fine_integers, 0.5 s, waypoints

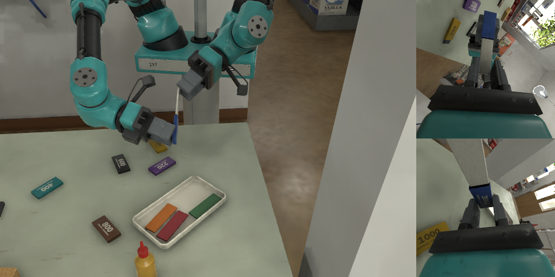R 807 68 929, 18 96 -22, 57 8 82, 28. L 710 93 994, 71 -56 -43, 57 9 82, 24. Camera 1473 265 1421, -80 -13 -59, -15 99 -1
80651,6805,92857,-8442,-21205,-17935,2810,71011,9278,99431,15929,12554,3006,2388

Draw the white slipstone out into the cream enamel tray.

80344,6855,92786,-8374,-21461,-17725,4,69416,11975,100133,17353,11113,3946,0
